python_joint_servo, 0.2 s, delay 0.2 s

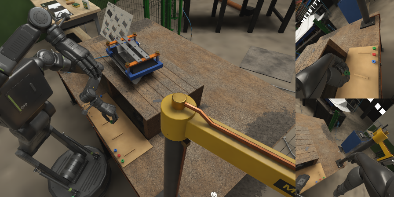R joints 130 2 -80 72 -90 100 -110, 431 72 639, 0 0 -100, 100 0 0, 96, tips 15 -12 123, 21 106 124, 4 106 125, -13 107 122, -28 104 102. L joints 34 44 -58 127 17 -91 71, 391 169 163, 0 0 -100, -99 -13 0, 10, tips 15 -34 124, 24 -59 126, 7 -58 125, -10 -43 56, -22 -42 51. Torso joints 382. Base. Camera 885 -399 1090, -27 63 -73, 94 33 -5
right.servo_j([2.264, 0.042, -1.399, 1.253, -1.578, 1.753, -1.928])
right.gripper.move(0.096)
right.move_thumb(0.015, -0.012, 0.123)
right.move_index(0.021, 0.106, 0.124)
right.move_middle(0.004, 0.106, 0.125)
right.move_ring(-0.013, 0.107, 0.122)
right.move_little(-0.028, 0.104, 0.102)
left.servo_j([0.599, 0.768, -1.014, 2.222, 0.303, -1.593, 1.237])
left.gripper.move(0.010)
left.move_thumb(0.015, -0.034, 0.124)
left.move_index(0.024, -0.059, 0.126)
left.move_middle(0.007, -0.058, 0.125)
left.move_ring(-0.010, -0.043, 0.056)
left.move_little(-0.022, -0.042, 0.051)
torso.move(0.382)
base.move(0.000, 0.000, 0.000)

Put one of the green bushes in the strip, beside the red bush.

right.servo_j([2.265, 0.044, -1.398, 1.254, -1.577, 1.754, -1.929])
left.servo_j([0.658, 1.133, -0.814, 2.367, 0.717, -1.379, 0.994])
left.gripper.move(0.000)
left.move_thumb(0.018, -0.048, 0.119)
left.move_index(0.022, -0.050, 0.123)
left.move_middle(0.006, -0.053, 0.122)
left.move_little(-0.021, -0.041, 0.051)
